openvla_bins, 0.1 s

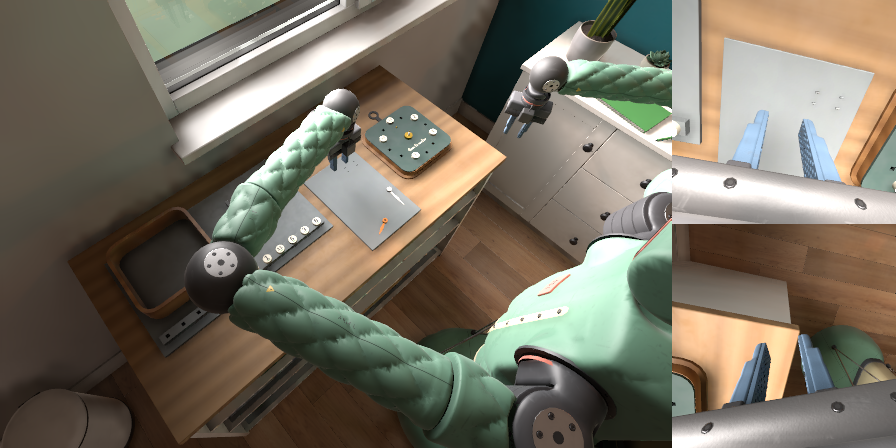R 540 -282 1162, -2 48 88, 92 36 -18, 30. L 9 -176 1094, -1 48 88, 75 -57 32, 33. Base. Camera 968, 1 -48 -88

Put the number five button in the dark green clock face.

128 128 128 128 128 128 70 115 143 120 128 128 128 76 128 128 128
